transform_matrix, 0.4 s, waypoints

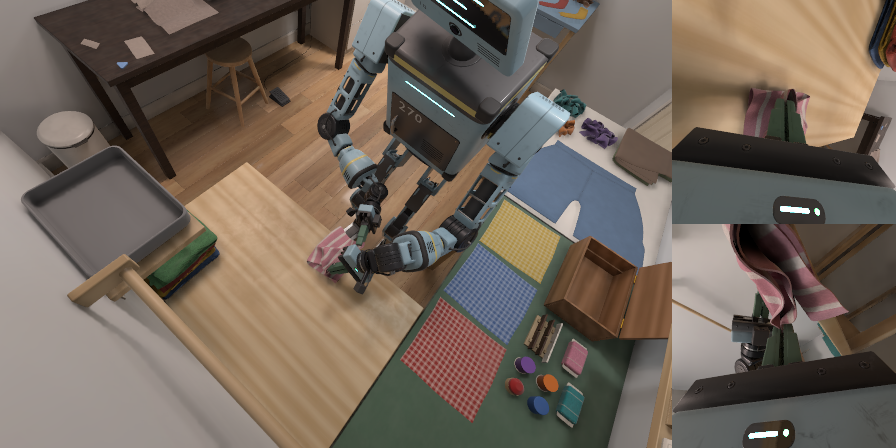R 434 104 802, 90 44 -1, -20 38 -91, 3. L 568 109 807, 38 -50 -78, 9 -82 57, 2. Base. Camera 879 252 1709, -42 -24 -87, -70 70 14
right matrix: 0.391 -0.197 0.899 0.434 -0.817 0.375 0.438 0.104 -0.424 -0.906 -0.015 0.802; gripper: 0.003
left matrix: 0.920 0.092 0.380 0.568 0.287 -0.819 -0.497 0.109 0.265 0.566 -0.780 0.807; gripper: 0.002
base: 0.000 0.000 0.000

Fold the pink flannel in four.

right matrix: 0.342 -0.245 0.907 0.436 -0.731 0.538 0.421 0.071 -0.591 -0.807 0.004 0.818; gripper: 0.001
left matrix: 0.920 0.088 0.382 0.573 0.267 -0.854 -0.447 0.075 0.287 0.513 -0.809 0.819; gripper: 0.000
